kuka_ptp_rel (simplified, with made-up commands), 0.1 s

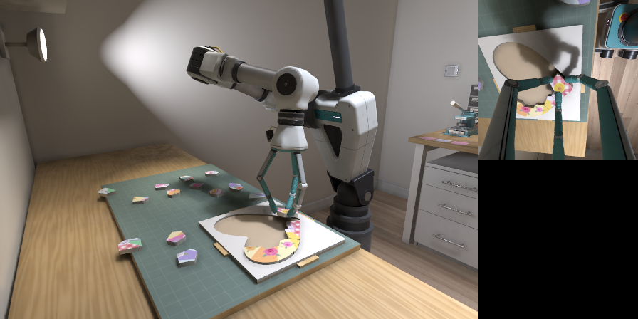R joints 129 5 -91 126 102 -77 -31, 407 169 852, 12 7 -99, -88 48 -7, 30, tips 0 -20 199, 19 11 200, -19 12 200. Torso joints 161. Base. Camera 770 706 1169, -40 -87 -28, -90 43 -3

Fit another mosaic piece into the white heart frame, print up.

PTP_REL {A1 -0.16, A2 -0.11, A3 -0.22, A4 -0.03, A5 -0.28, A6 0.11, A7 0.06}
GRIP(15.7)
